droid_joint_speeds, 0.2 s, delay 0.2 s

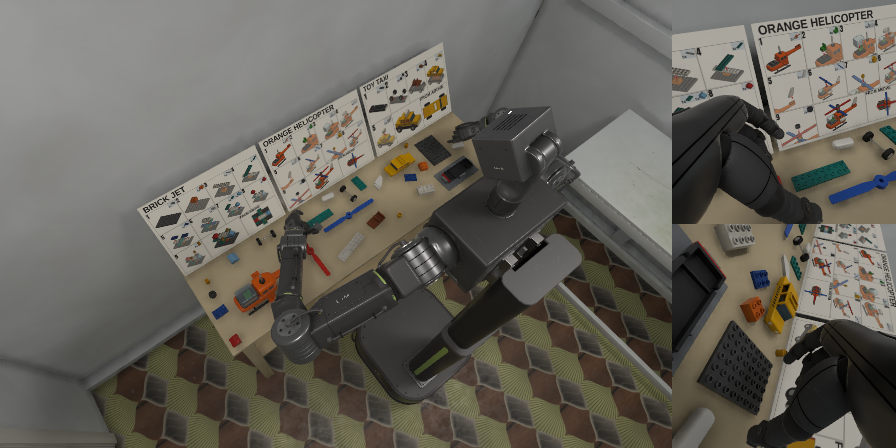R joints -9 48 10 81 92 -59 -112, 444 -461 107, 48 -14 -87, 29 96 0, 45, tips 13 0 105, 13 78 105, 5 37 62, -8 34 56, -18 33 50. L joints 19 82 -49 118 69 -17 49, 440 256 222, 2 -60 -80, -100 -2 -1, 47, tips 13 2 104, 13 -79 105, 5 -37 62, -9 -34 55, -18 -33 50. Torso joints 870. Base. Camera -90 584 1404, 35 -30 -89, -60 -80 2

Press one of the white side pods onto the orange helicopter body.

[0.00, 0.00, -0.01, 0.03, -0.02, 0.01, 0.03, 0.44, 0.000, 0.000, 0.000, 0.000, 0.000, 0.000, 0.000, 0.000, 0.000, 0.000, 0.000, 0.000, 0.000, 0.000, 0.000, 0.00, 0.00, -0.01, -0.02, 0.06, 0.02, -0.06, 0.41, 0.000, 0.000, 0.000, 0.000, 0.000, 0.000, 0.000, 0.000, 0.000, 0.000, 0.000, 0.000, 0.000, 0.000, 0.000, 0.000, -0.002, -0.040, 0.00]
